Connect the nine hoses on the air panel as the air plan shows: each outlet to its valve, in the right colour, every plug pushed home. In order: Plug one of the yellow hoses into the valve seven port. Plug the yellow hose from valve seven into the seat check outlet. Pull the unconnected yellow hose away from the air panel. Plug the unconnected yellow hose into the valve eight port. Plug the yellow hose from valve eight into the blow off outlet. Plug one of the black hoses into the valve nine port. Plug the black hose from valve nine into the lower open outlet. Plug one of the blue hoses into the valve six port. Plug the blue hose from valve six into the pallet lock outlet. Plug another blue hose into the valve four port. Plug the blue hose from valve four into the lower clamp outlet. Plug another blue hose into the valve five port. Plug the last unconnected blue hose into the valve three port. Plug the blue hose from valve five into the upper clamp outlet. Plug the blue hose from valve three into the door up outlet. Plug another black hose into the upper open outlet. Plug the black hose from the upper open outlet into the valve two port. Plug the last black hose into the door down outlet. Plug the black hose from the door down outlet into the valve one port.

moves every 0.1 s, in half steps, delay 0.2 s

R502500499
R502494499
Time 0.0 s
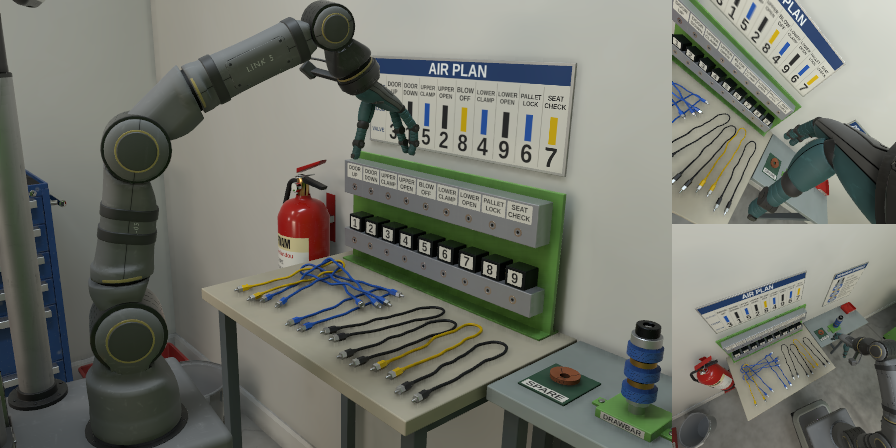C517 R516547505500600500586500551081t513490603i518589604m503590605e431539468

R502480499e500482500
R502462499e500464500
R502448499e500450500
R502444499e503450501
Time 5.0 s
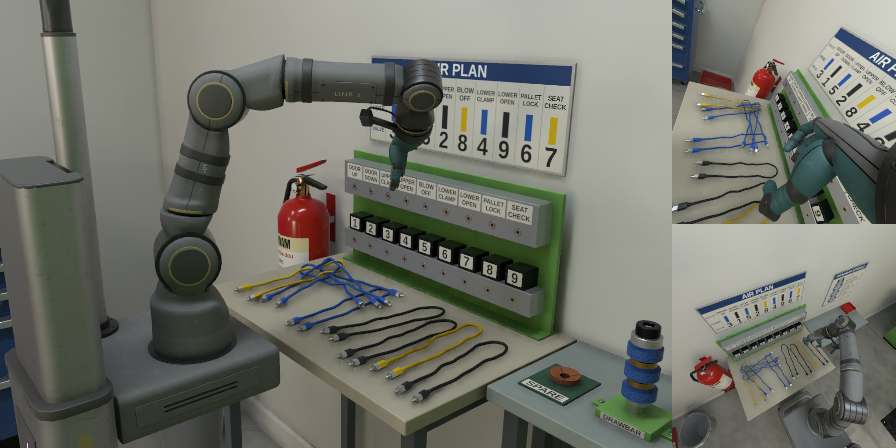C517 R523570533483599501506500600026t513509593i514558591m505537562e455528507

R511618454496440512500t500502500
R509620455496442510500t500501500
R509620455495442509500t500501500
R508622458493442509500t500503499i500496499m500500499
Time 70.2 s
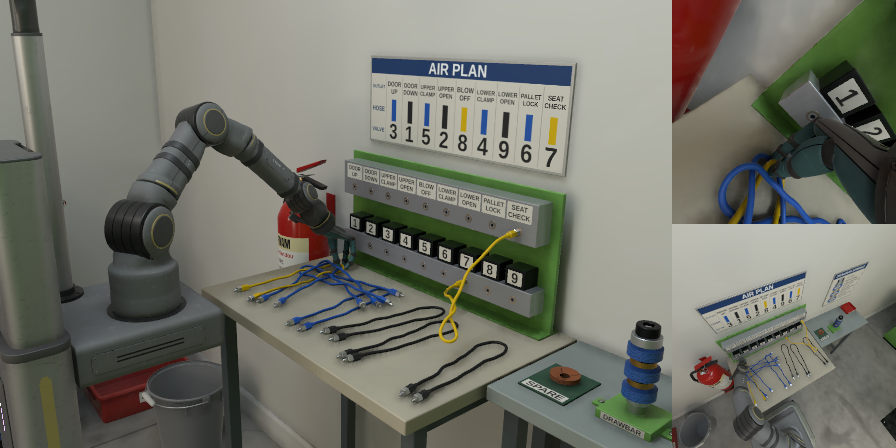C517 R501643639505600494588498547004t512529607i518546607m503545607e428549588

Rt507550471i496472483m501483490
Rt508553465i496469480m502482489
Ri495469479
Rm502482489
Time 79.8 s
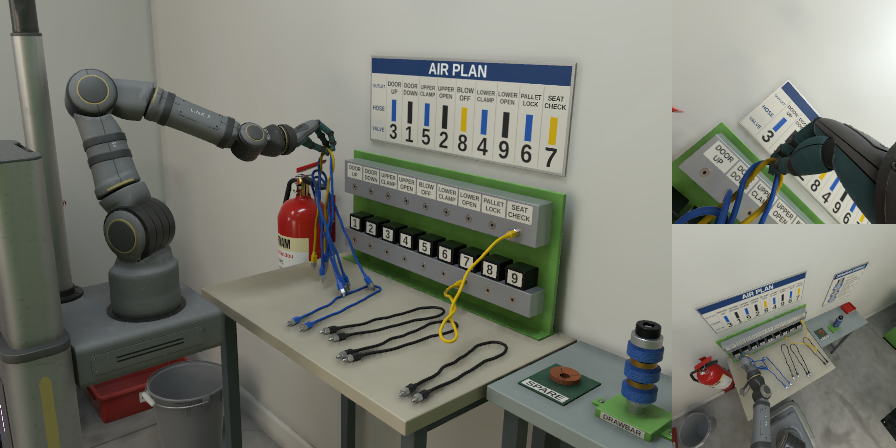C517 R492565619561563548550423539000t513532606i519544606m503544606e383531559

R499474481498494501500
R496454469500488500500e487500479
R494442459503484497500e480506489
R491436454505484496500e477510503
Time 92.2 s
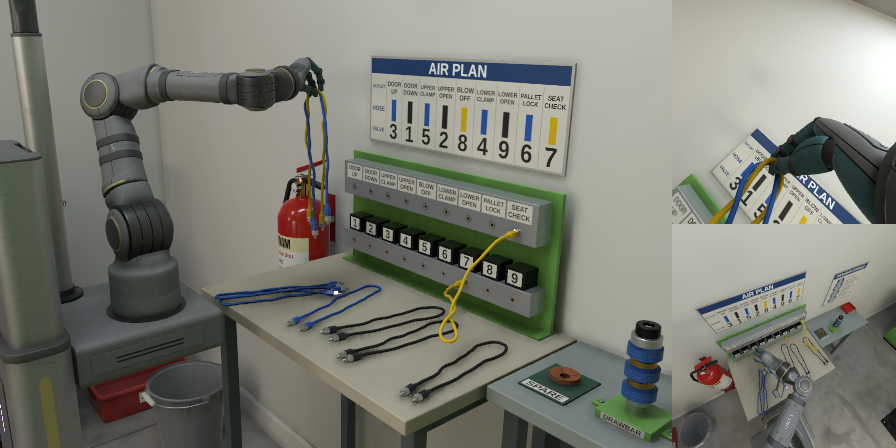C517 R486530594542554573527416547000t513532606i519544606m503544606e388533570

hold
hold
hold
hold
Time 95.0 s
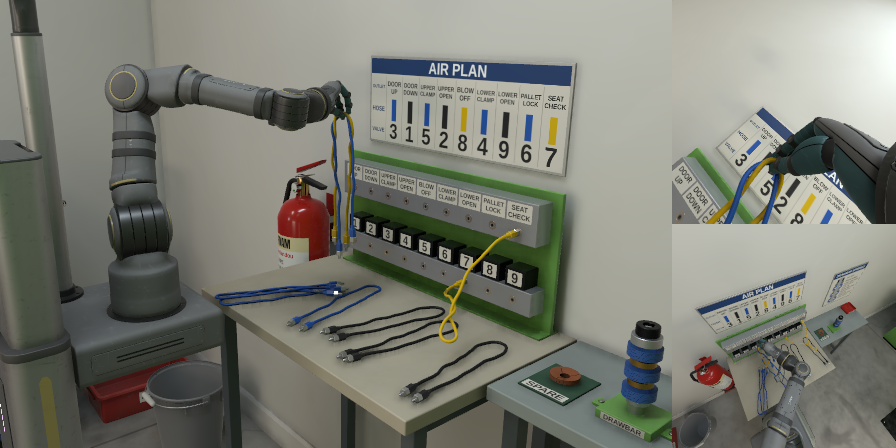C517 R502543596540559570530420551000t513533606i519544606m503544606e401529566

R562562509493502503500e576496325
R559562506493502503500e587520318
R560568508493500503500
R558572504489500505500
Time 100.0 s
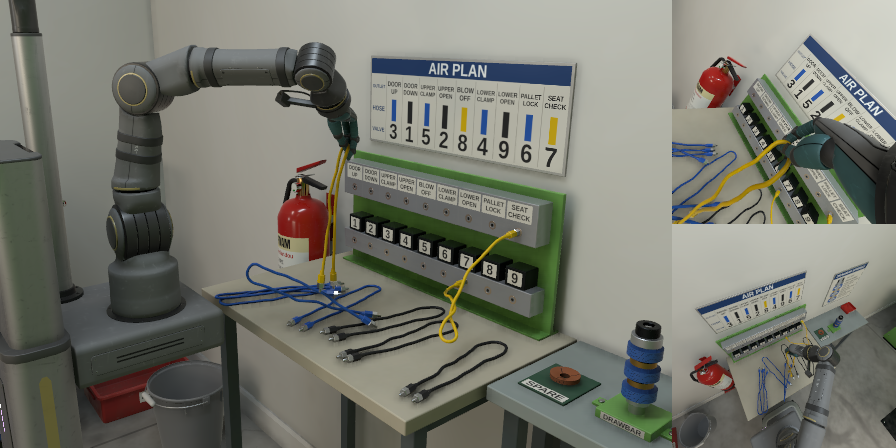C517 R501556559504598517549483585000t516559596i518564606m503540604e413525543

R497474499
hold
Rt505523476
hold
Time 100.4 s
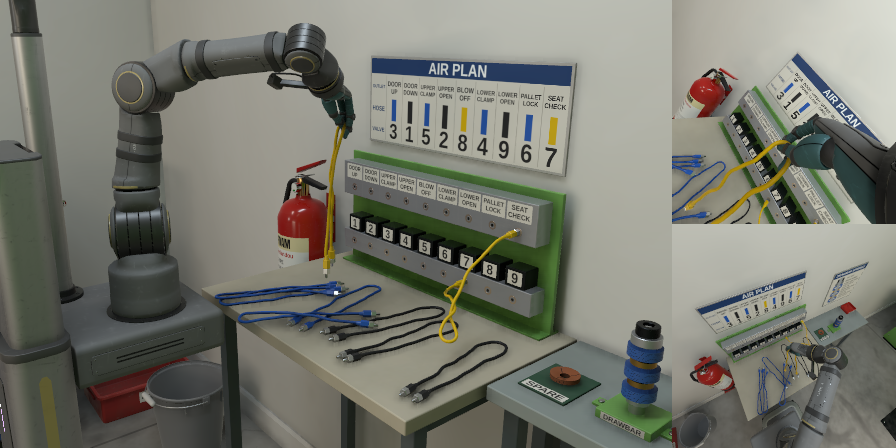C517 R499547558509597522548476584000t516559596i518564606m503540604e412525546

hold
hold
hold
hold
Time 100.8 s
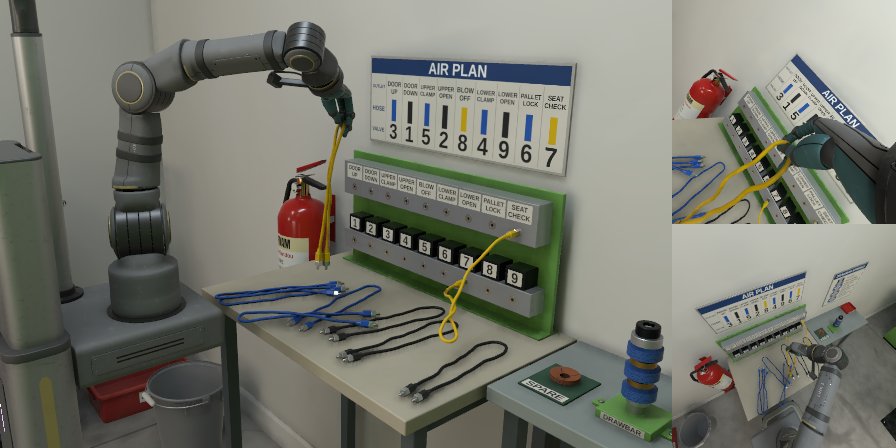C517 R499547558509597523548476584000t516559595i518564606m503540604e412525545

hold
hold
hold
hold
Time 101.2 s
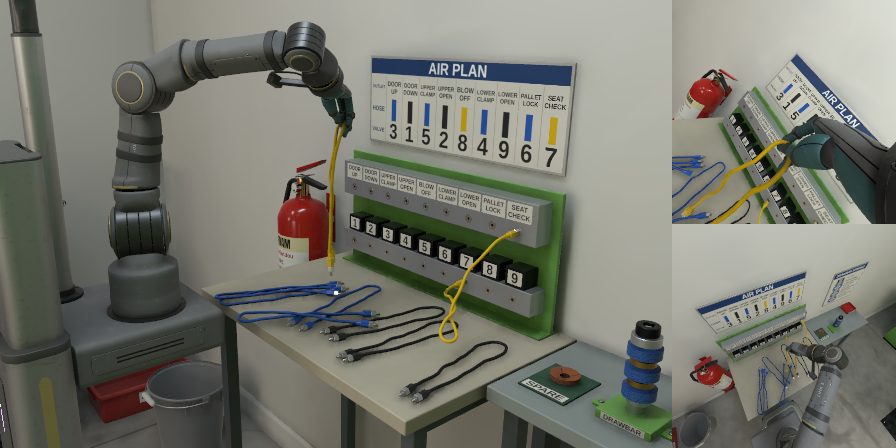C517 R499547558509597523548476584000t516559595i518564606m503539603e412525545

hold
hold
hold
hold
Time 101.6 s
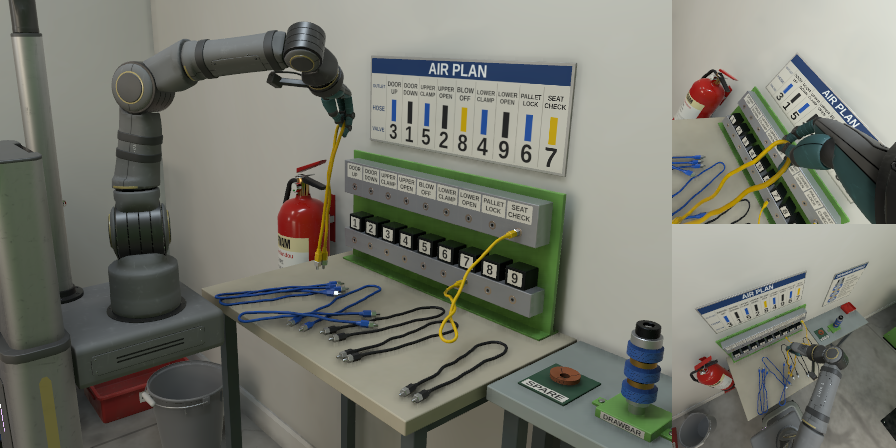C517 R499547558509597523548476584000t516559595i518564606m503539603e412525545

hold
hold
hold
hold
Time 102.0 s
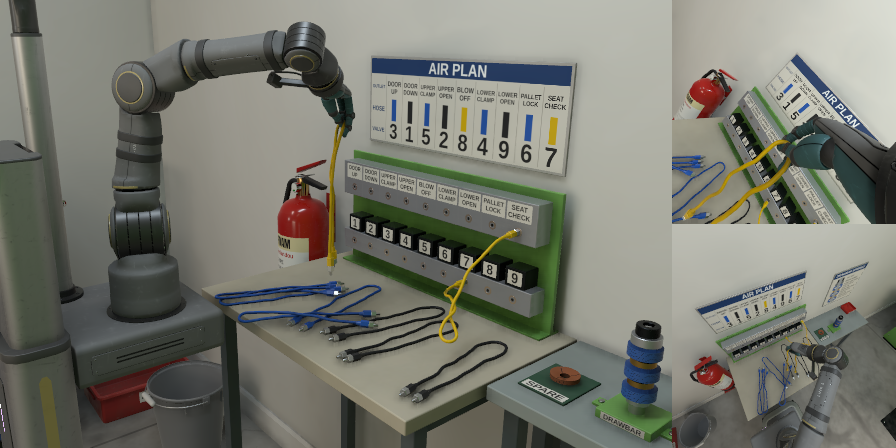C517 R499547558509597523548476584000t516559595i518564606m503539603e412525545

hold
hold
hold
hold
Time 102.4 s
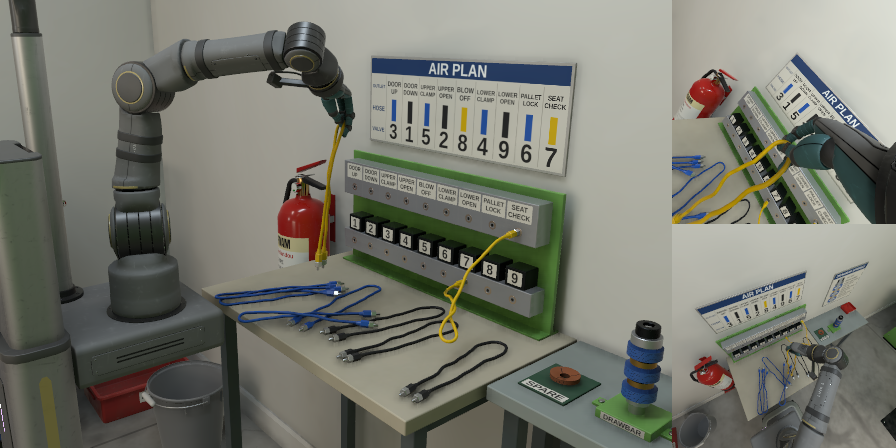C517 R499547558509597523548476584000t516559595i518564606m503539603e412525545

hold
hold
hold
hold
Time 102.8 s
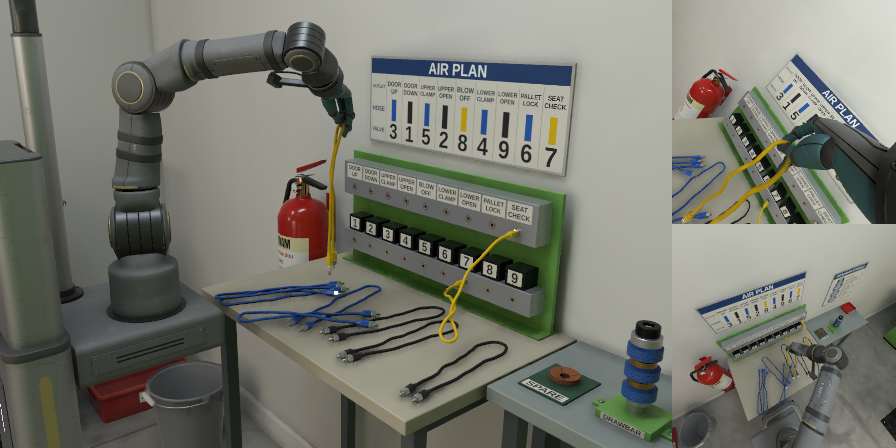C517 R499547558509597523548476584000t516559595i518564606m503539603e412525545

hold
hold
hold
hold
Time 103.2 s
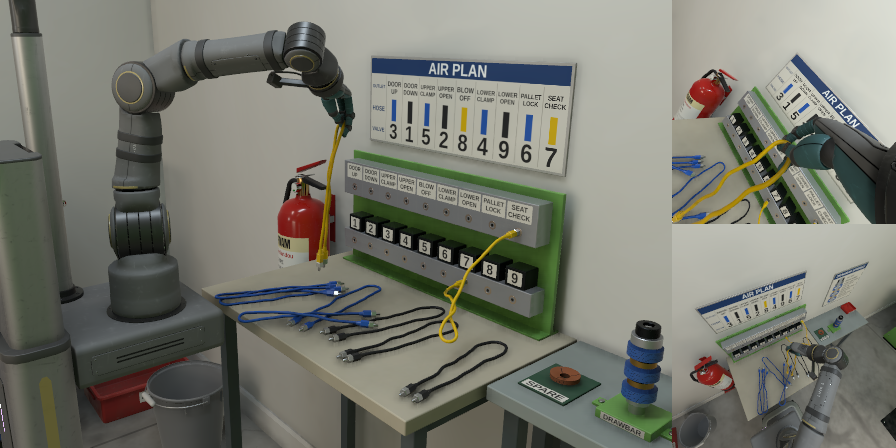C517 R499547558509597523548476584000t516560595i518564606m503539603e412525545

hold
hold
hold
hold
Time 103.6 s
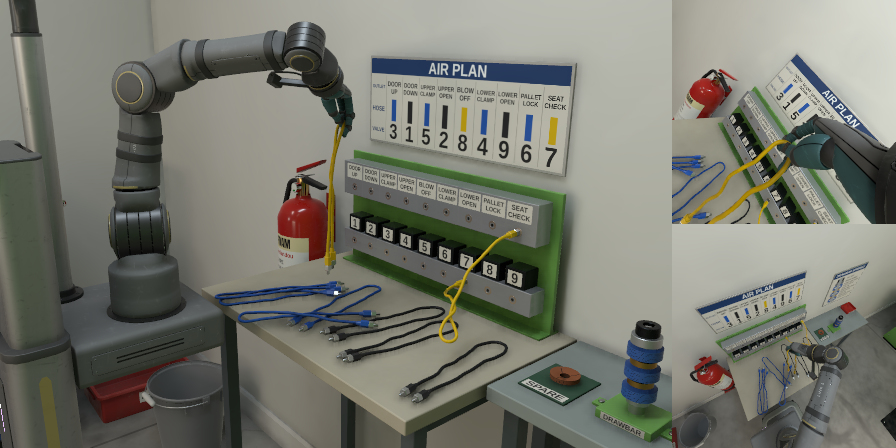C517 R499547558509597523548476584000t516560595i518564606m503539603e412525545

hold
hold
hold
hold
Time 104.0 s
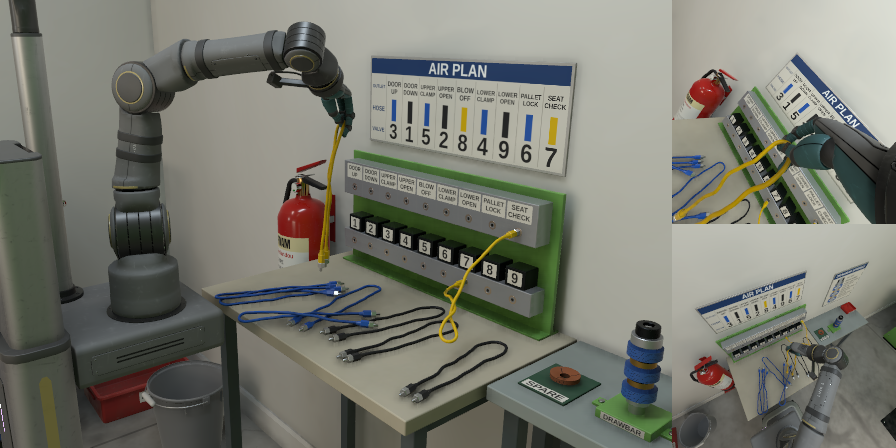C517 R499547558509597523548476584000t516560595i518564606m503539603e412525545

hold
hold
hold
hold
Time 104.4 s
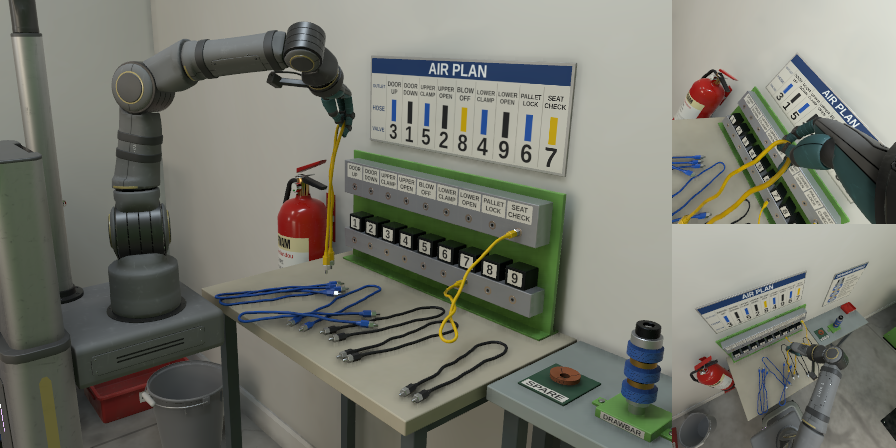C517 R499547558509597523548476584000t516560595i518564606m503539603e412525545

hold
hold
hold
hold
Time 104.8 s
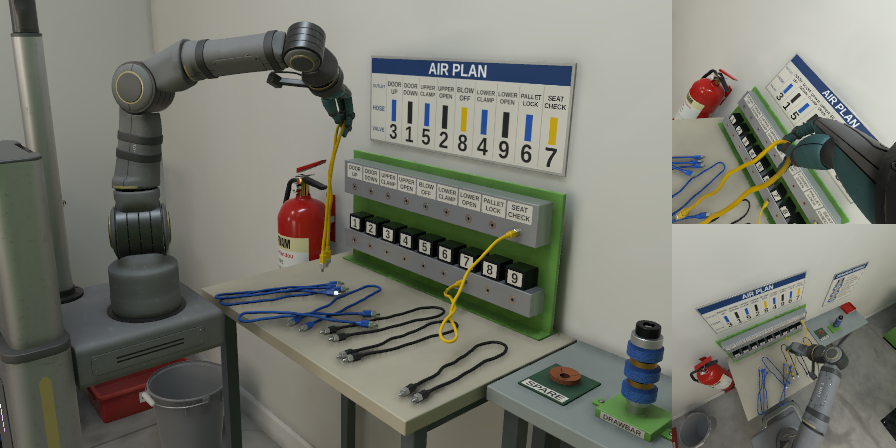C517 R499547558509597523548476584000t516560595i518564606m503539603e412525545

hold
hold
hold
hold
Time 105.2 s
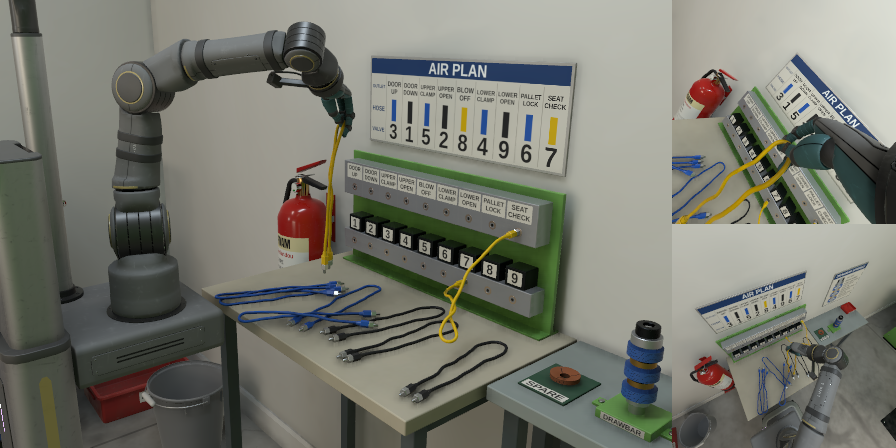C517 R499547558509597523548476584000t516560595i518564606m503539603e412525545

hold
hold
hold
hold
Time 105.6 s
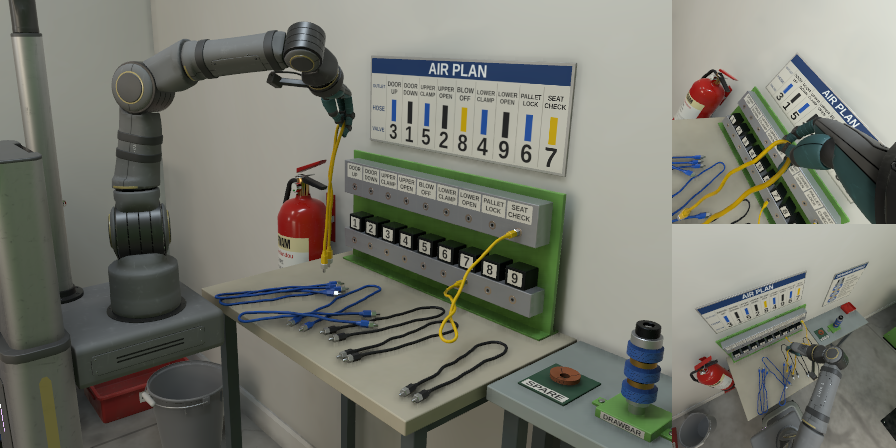C517 R499547558509597523548476584000t516560595i518564606m503539603e412525545

hold
hold
hold
hold
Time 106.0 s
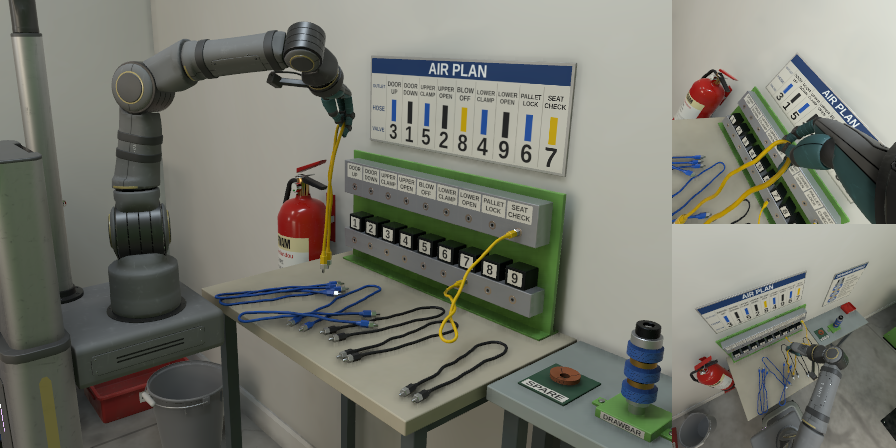C517 R499547558509597523548476584000t516560595i518564606m503539603e412525545

hold
hold
hold
hold
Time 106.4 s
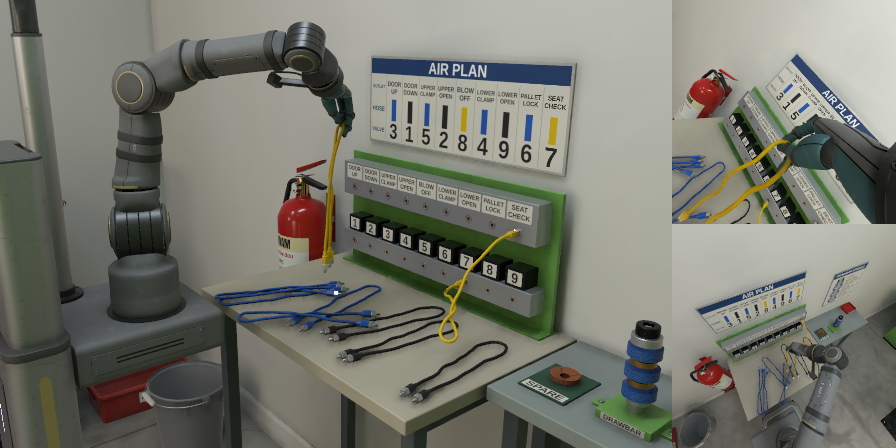C517 R499547558509597523548476584000t516560595i518564606m503539603e412525545

hold
hold
hold
hold
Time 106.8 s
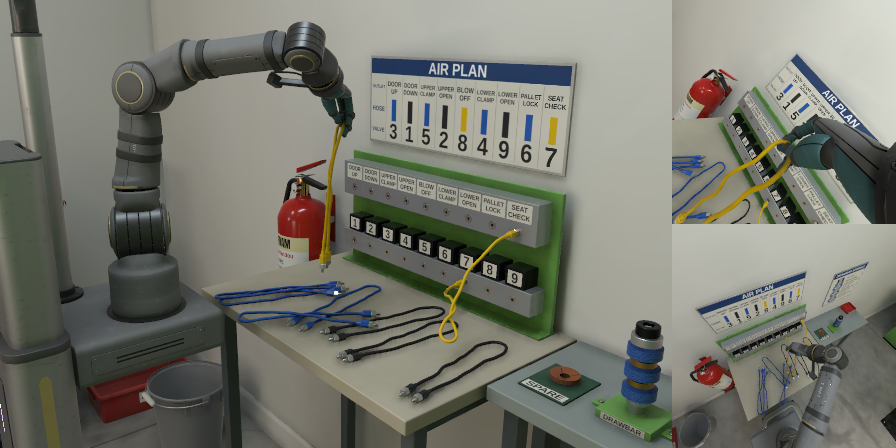C517 R499547558509597523548476584000t516560595i518564606m503539603e412525545

hold
hold
hold
hold
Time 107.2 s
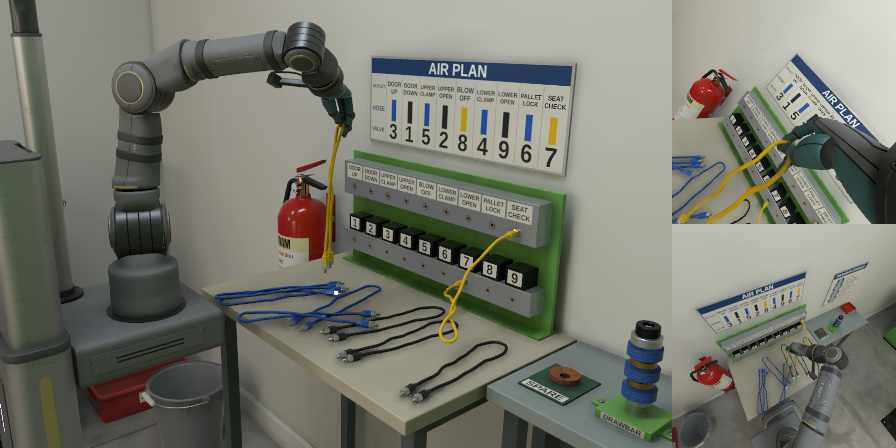C517 R499547558509597523548476584000t516560595i518564606m503539603e412525545

hold
hold
hold
hold
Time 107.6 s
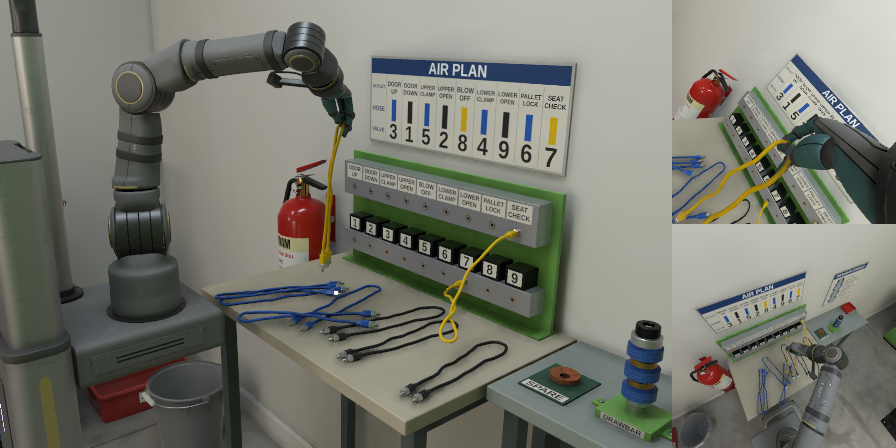C517 R499547558509597523548476584000t516560595i518564606m503539603e412525545

hold
hold
hold
hold
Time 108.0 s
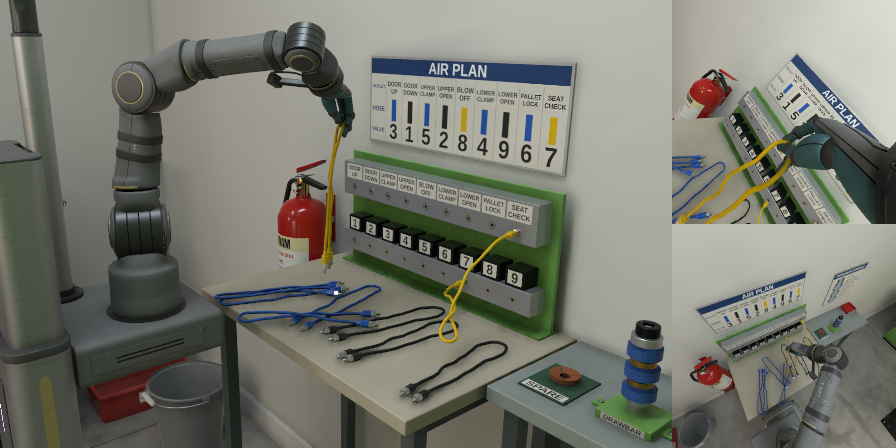C517 R499547558509597523548476584000t516560595i518564606m503539603e412525545

hold
hold
hold
hold
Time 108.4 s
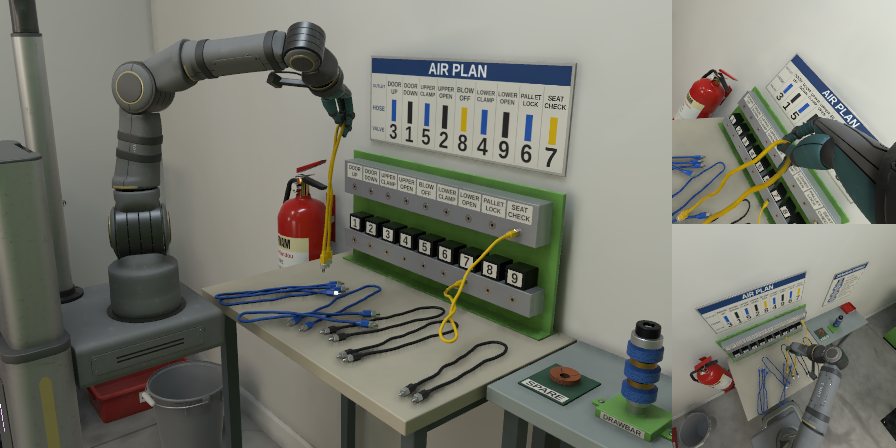C517 R499547558509597523548476584000t516560595i518564606m503539603e412525545

hold
hold
hold
hold
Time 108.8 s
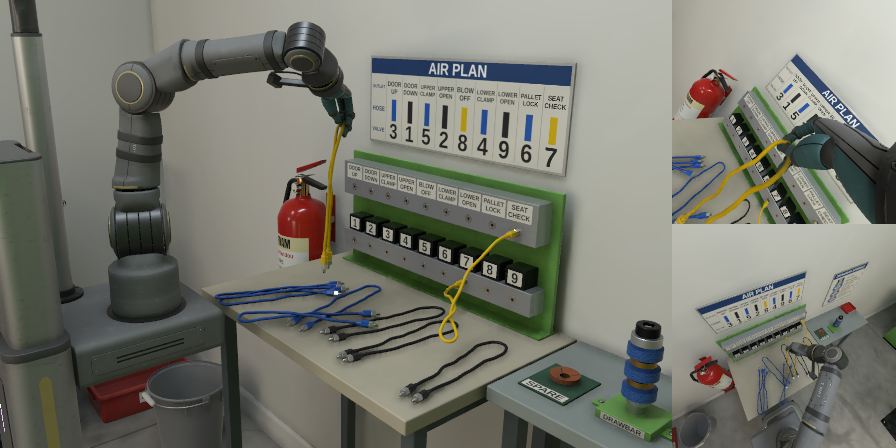C517 R499547558509597523548476584000t516560595i518564606m503539603e412525545

hold
hold
hold
hold
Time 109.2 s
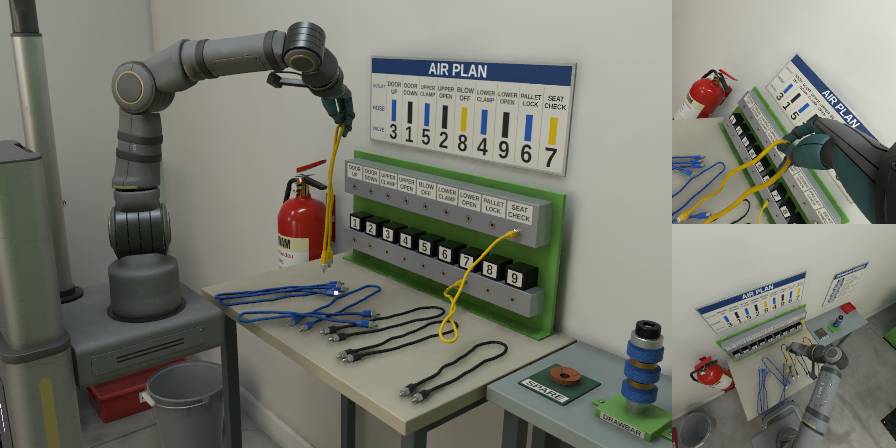C517 R499547558509597523548476584000t516560595i518564606m503539603e412525545

hold
hold
hold
hold
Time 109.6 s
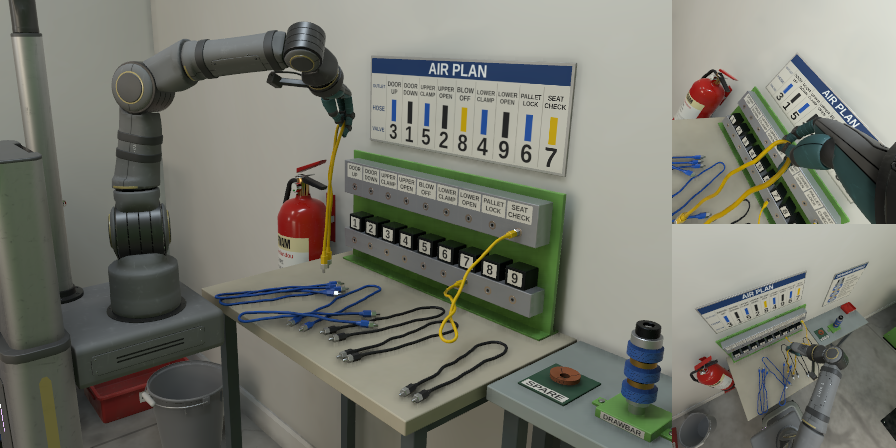C517 R499547558509597523548476584000t516560595i518564606m503539603e412525545

hold
hold
hold
hold
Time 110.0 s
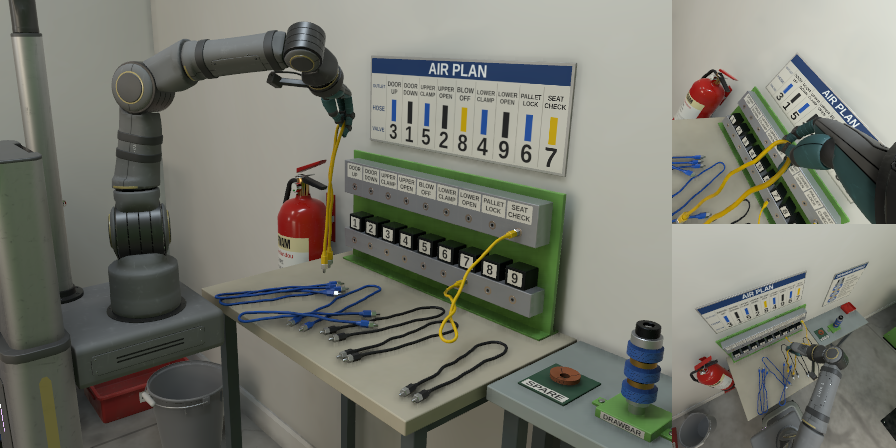C517 R499547558509597523548476584000t516560595i518564606m503539603e412525545

hold
hold
hold
hold
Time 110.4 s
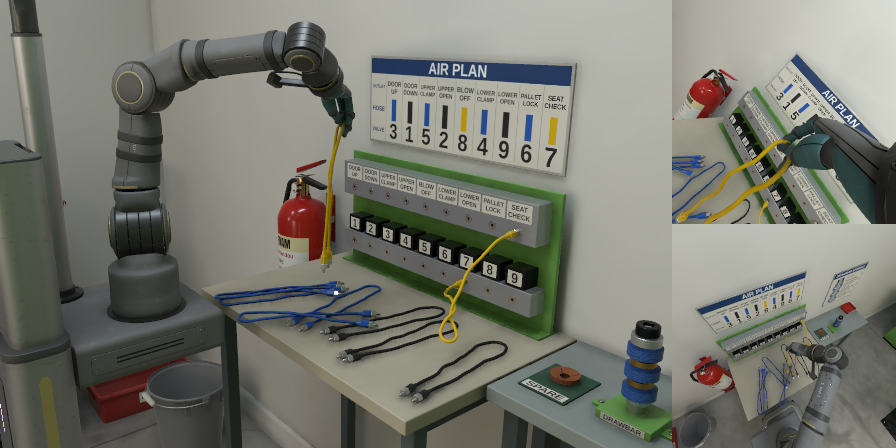C517 R499547558509597523548476584000t516560595i518564606m503539603e412525545

hold
hold
hold
hold
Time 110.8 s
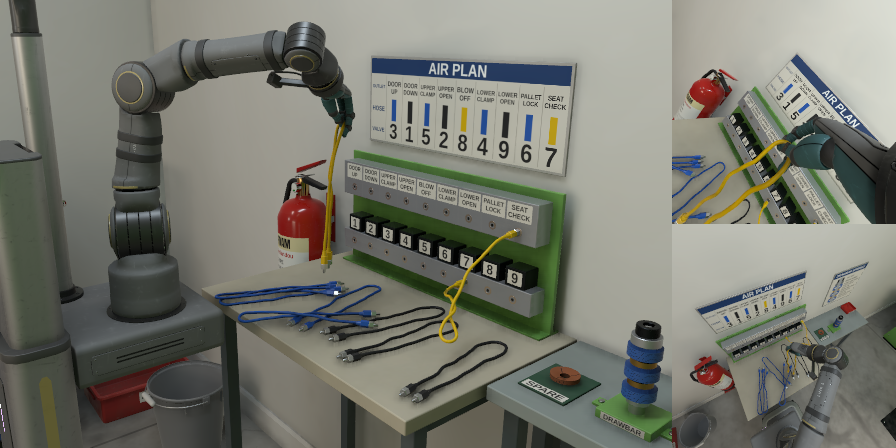C517 R499547558509597523548476584000t516560595i518564606m503539603e412525545

hold
hold
R514508512504502498500
R530518524507502495500
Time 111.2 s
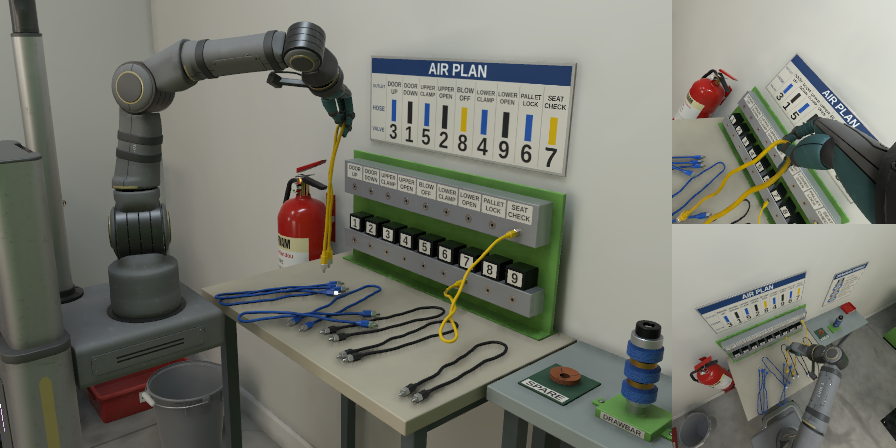C517 R499547558509597523548476584000t516560595i518564606m503539603e412525545

R549530540511504491500
R562540550512504488500
R570548558514506486500
R572552559514508486500
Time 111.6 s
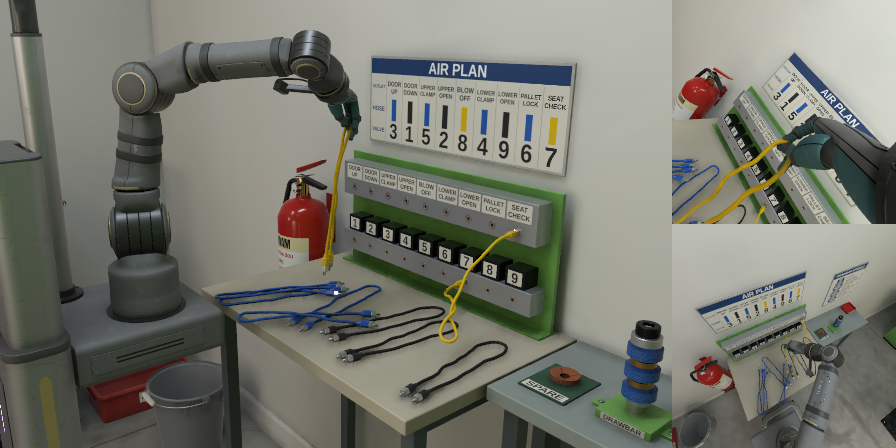C517 R504550562512596526549472583000t516560595i518564606m503539603e413526543

R570558558513510484500
R564566555509510485500
R557572552507512486500e538514471
R548576547504514488500
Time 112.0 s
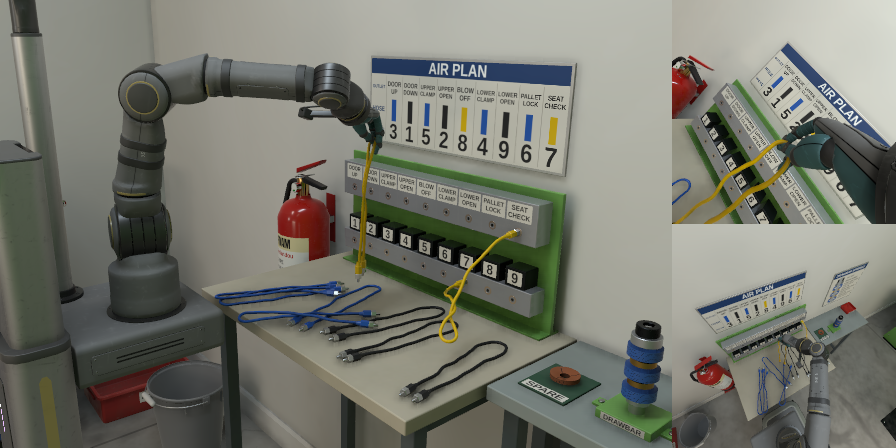C517 R516559572521592533549461578000t516560595i518565606m503538603e419527534

R524576537501516493500
R499570529499516498500
R466562517496516506500
R440554508494516511500
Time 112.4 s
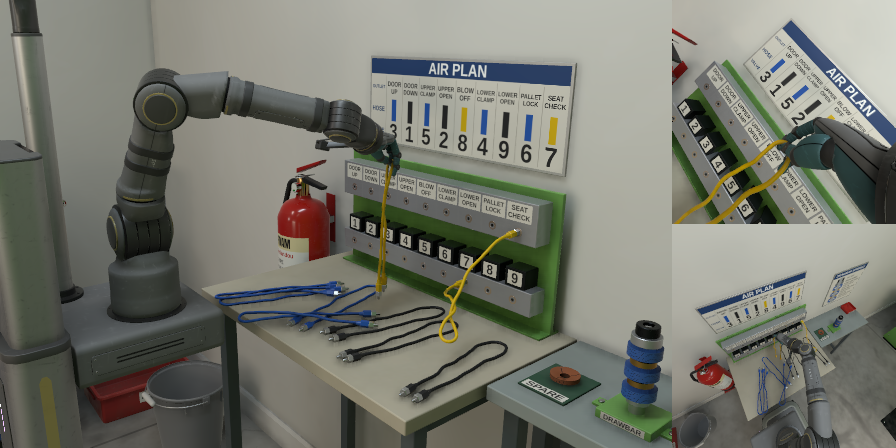C517 R525572581529589534552455573000t516560595i518565606m503538603e425530529

R424554499492512516500
R421558498490510522500e435488640
R425560497489504526500e451502631
R426558499488500529500e463510598
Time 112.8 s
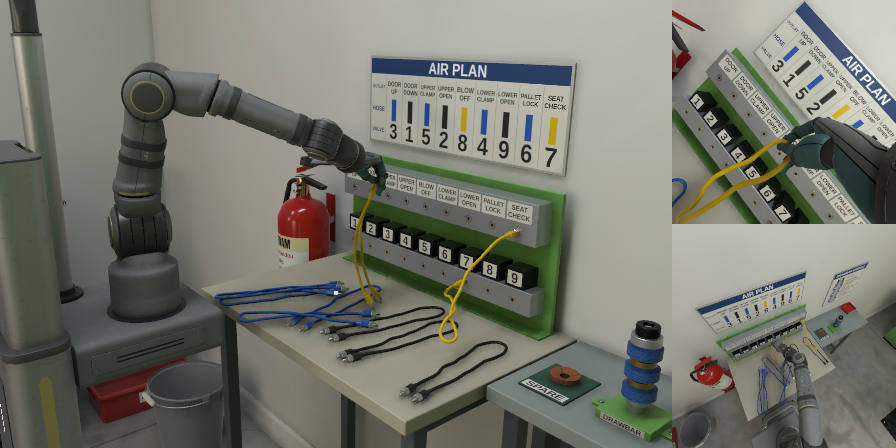C517 R516583583527592529561460569000t517561594i518565606m504536602e416526539

R427556496487498531500e471510566
R427558496486498534500
R429560497486498534500
R432562498486498534500
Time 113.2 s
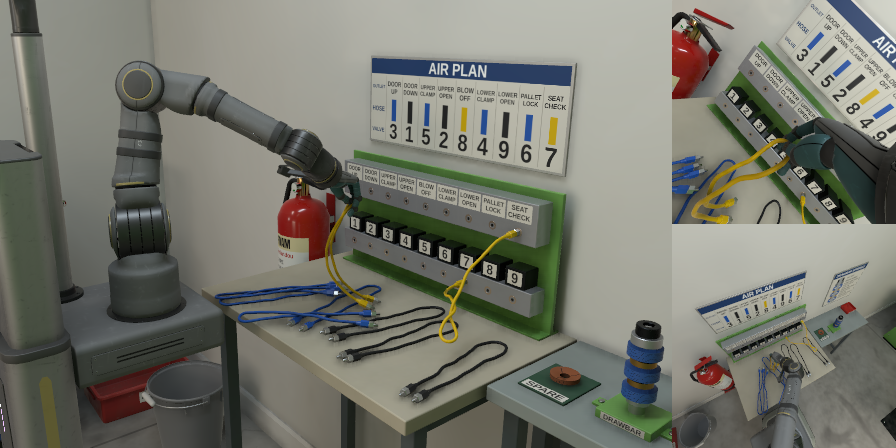C517 R502594582512597521568476570000t517561594i519565606m504535601e408527559

R435566499487498531500
R436568498487498531500e501504508
R438572498487500531500e507502501
R440572497487500531500
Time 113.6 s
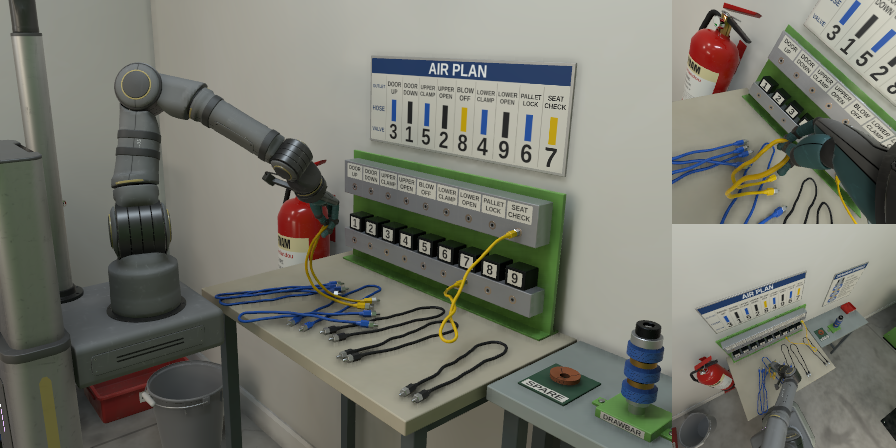C517 R489606581492599513570496571000t517561594i519565606m504535601e406529565

R442576496489502531500
R443578498487502527500
R443582498486502523500
R445582499486500519500
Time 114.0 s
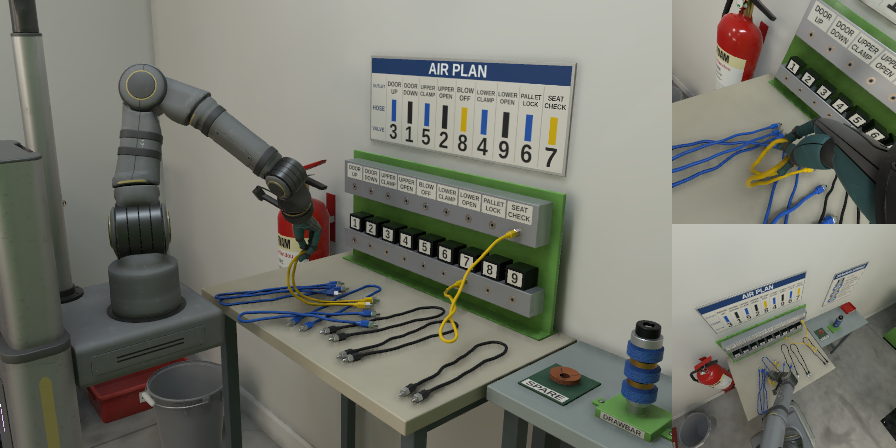C517 R477619581473596506569515571000t517561594i519565606m504535601e408529565

R454572500489500515500
R467556499491500510500
R482534499
R493516499497500503500
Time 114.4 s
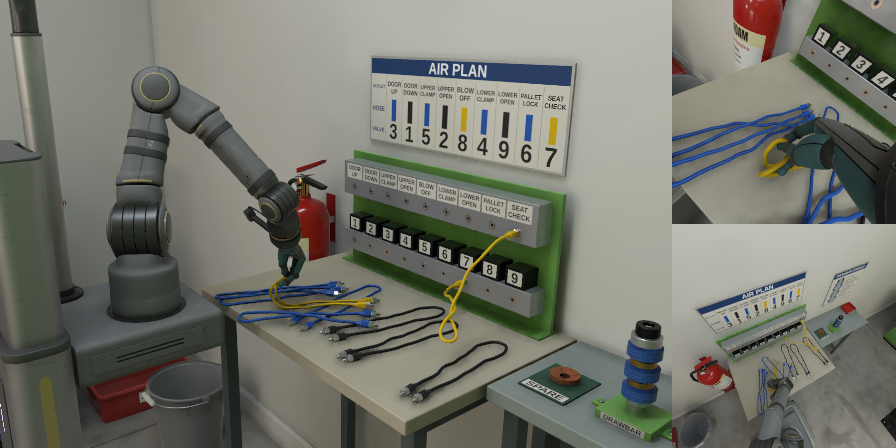C517 R466633580461592499566529569000t517561594i519565606m504534601e412531569

R499504498
hold
hold
Rt503518481i499493500m501493495
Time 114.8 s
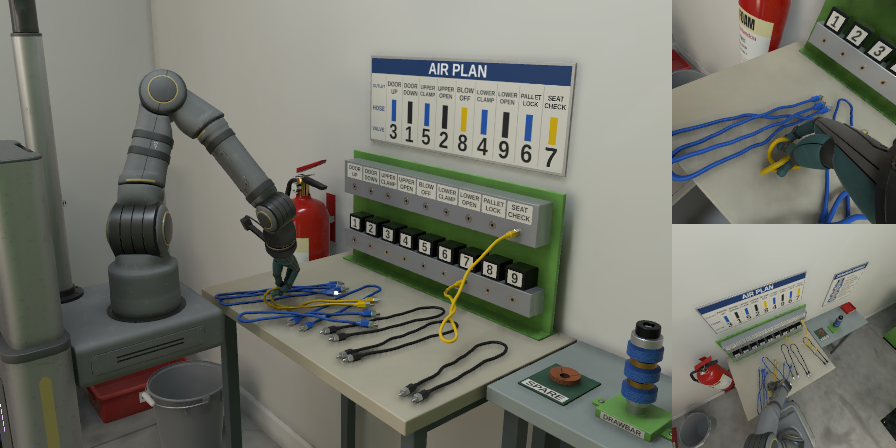C517 R463638580458591497565533568000t517562593i519566606m504533600e414532572

Rt499504496i498501501m501492489
Rt496471512i497510501m501494478
Rt496445513i496520498m501500469
Rt496438511i495516498m500507472
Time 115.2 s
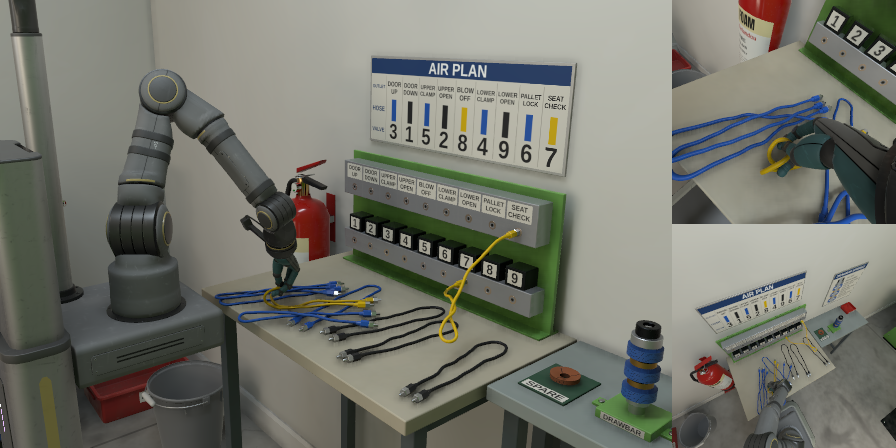C517 R464638580458591497565533568000t517562594i518567606m504532598e414532572

Rt496449502i497512497m500507486
Rt498468495m500504497
Rt499479494m500502498
Rt499486495
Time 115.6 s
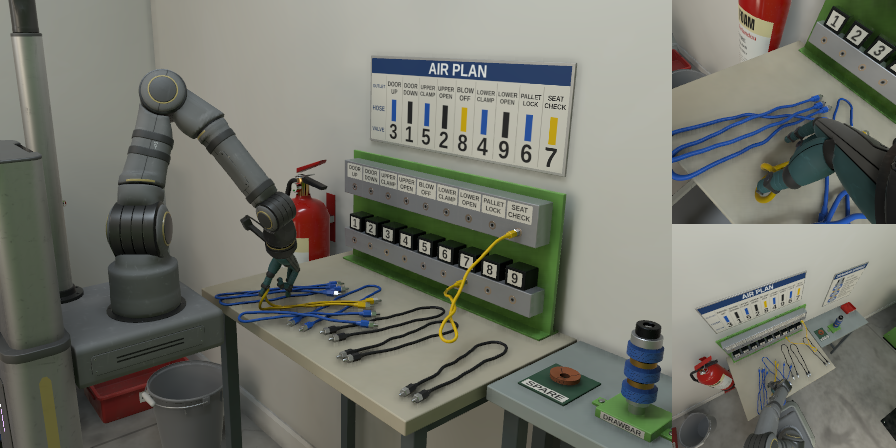C517 R464638580458591497566533568045t514503607i513587605m505534564e414532572

hold
Rt500502501
Rt500506503
Rt500507503
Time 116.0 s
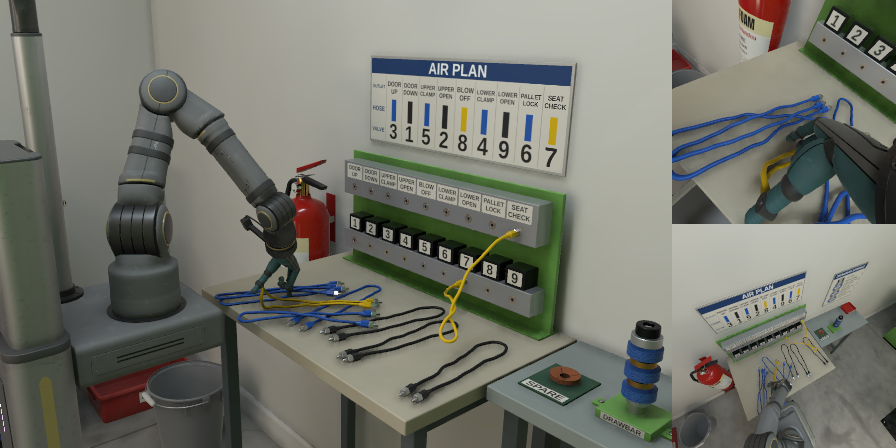C517 R464638580458591497566533568068t513482600i513589604m505536562e414532572

hold
hold
hold
hold
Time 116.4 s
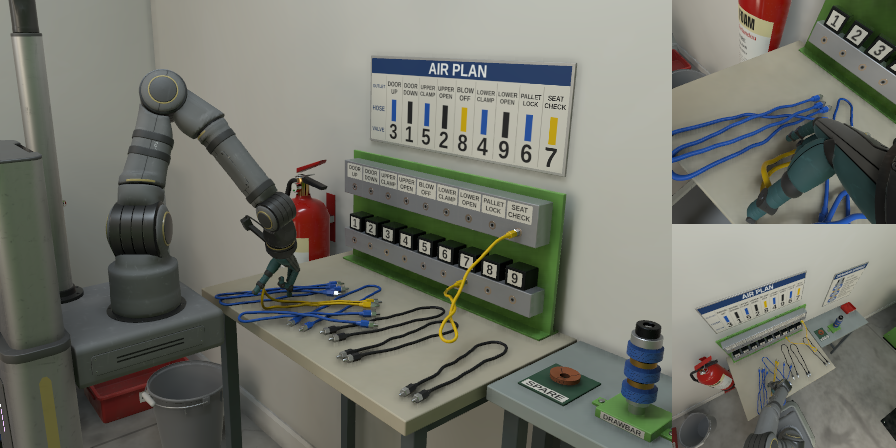C517 R464638580458591497566533568062t513488603i513589604m505536562e414532572

hold
R502482499
R503462501
R509434507
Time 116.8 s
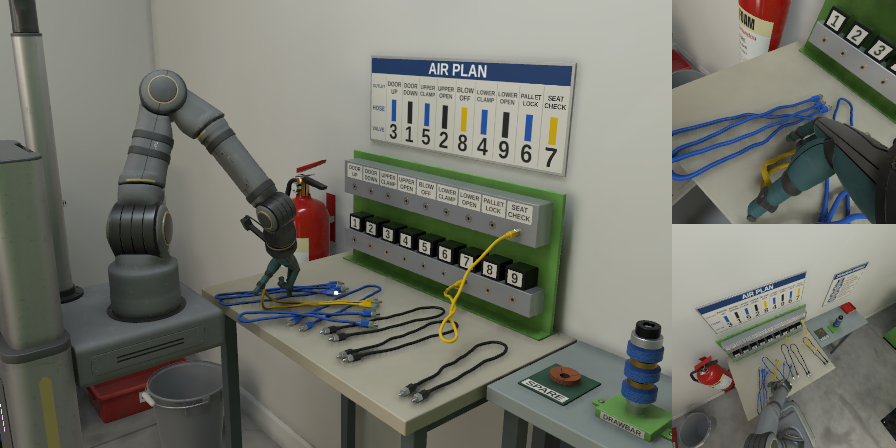C517 R464638580458591497566533568061t513489603i513589604m505536562e414532572

R519414514502502499500
R546400522506512493500
R564400528510520487500
R554428521510518487500
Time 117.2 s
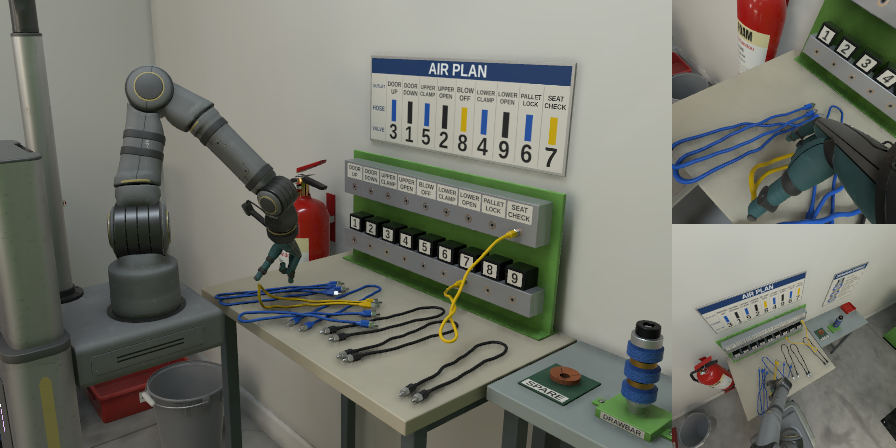C517 R465628581458591497566532568060t513489603i513589604m505536562e407530568

hold
R510490502
hold
hold
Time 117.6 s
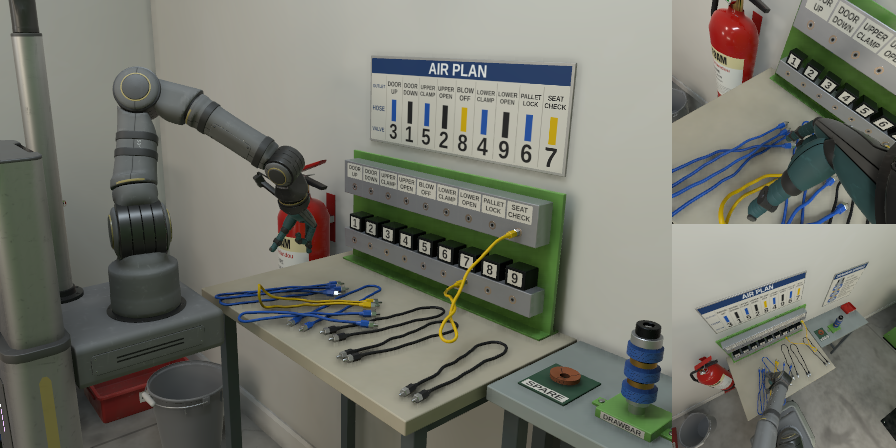C517 R474614585465593505574524563060t513489603i513589604m505536562e403531570

hold
B500493500
B500479500
B501465500
B501453500
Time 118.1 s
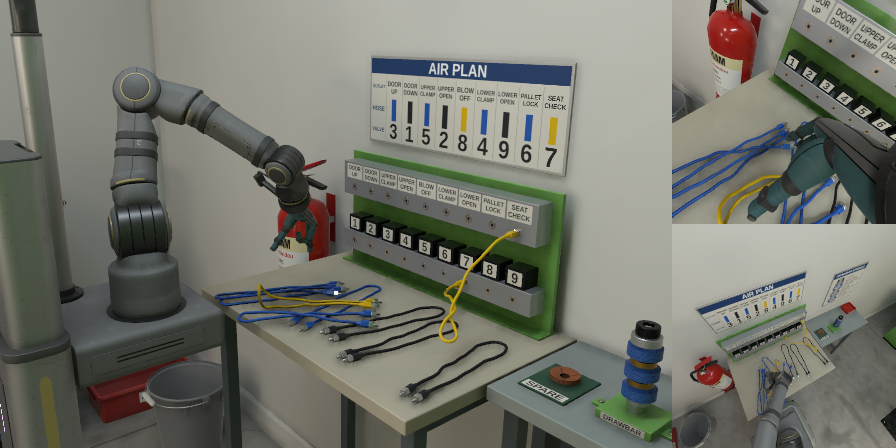C517 R474614585465594505574524562060t513489603i513589604m505536562e403531569

B501445500
B501440500
B501439500
B501442500
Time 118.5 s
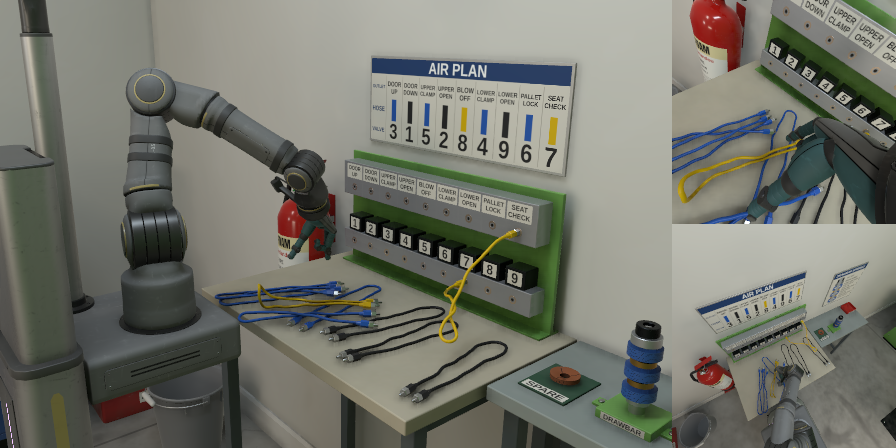C517 R486614570465593506574524563060t513489603i513589604m505536562e415531555

B501450500
B501460501
B501473501
B500488500
